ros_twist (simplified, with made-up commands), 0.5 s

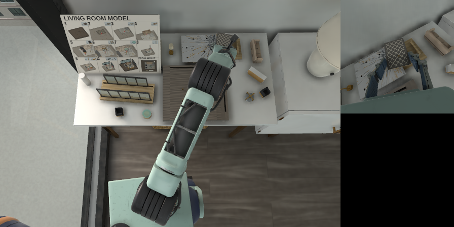R 668 -372 87, 64 -23 -74, -35 -93 -1, 75. Base. Camera 70 -48 1172, 26 -3 -96, -12 -99 0

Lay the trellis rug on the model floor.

twist: {linear: {x: -0.086, y: 0.136, z: 0.026}, angular: {x: 0.02, y: 0.05, z: -0.90}}
gripper: {position: 0.065}
cmd_vel: {linear: {x: 0.000, y: 0.000}, angular: {z: 0.000}}
